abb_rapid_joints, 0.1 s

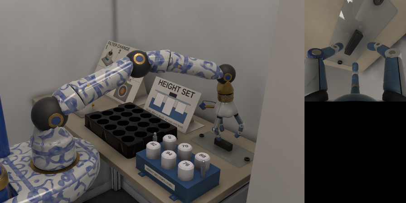R joints 6 65 -45 50 42 70 -37, 660 -262 69, 11 -6 -99, 99 -5 11, 65, tips 0 -41 146, 35 20 146, -35 20 146. Torso joints 530. Base. Camera -319 -881 673, 63 68 -39, 74 -68 2
MoveAbsJ [6.0,64.6,-44.9,50.3,42.1,70.4,-37.0], vmax, fine, tool0;
g_MoveTo 65.4;
Set_thumb [0.0,-40.7,146.4];
Set_index [35.4,20.0,146.4];
Set_middle [-35.2,20.4,146.4];
Set_torso [530.4];
Set_base [0.0,0.0,0.0];

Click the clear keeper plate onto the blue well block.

MoveAbsJ [6.0,65.0,-44.6,51.1,42.2,69.4,-37.4], vmax, fine, tool0;
g_MoveTo 62.6;
Set_thumb [0.0,-38.7,146.4];
Set_index [33.4,19.0,146.4];
Set_middle [-33.2,19.4,146.4];
Set_base [0.0,0.1,0.0];
